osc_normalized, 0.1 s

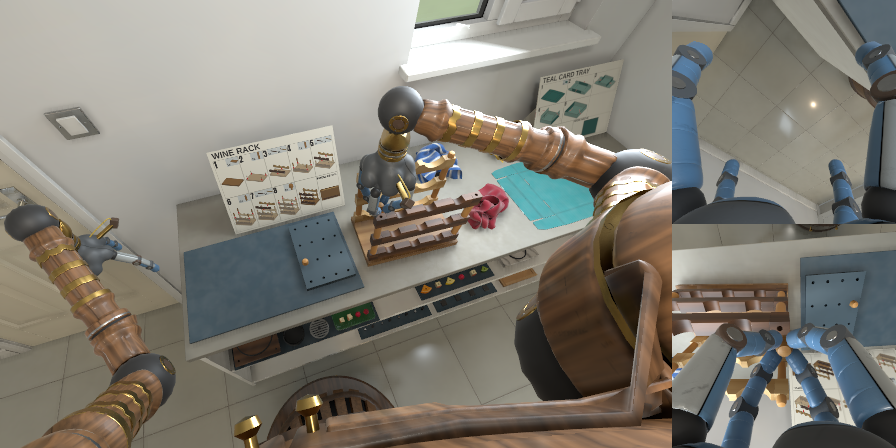R 525 -278 314, 0 0 -100, 74 67 1, 14, tips 0 -17 177, 17 0 177, 0 17 177, -17 0 177. L 637 479 125, 0 0 -100, 0 -100 0, 195, tips 0 110 179, 110 0 179, 0 -110 179, -110 0 179. Base. Head -18 56. Camera 104 -23 942, 53 -17 -83, -30 -95 0

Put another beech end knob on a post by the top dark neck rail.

[0.001, -0.006, -0.002, 0.000, 0.000, 0.000, 1.00, 0.000, 0.000, 0.000, 0.000, 0.000, 0.000, 0.000, 0.000, 0.000, 0.000, 0.000, 0.000, 0.000, 0.000, 0.000, 0.000, 0.000, 0.000, -1.00, 0.000, 0.000, 0.000, 0.000, 0.000, 0.000, 0.000, 0.000, 0.000, 0.000, 0.000, 0.000, 0.000, 0.000, 0.000, 0.000, 0.000]
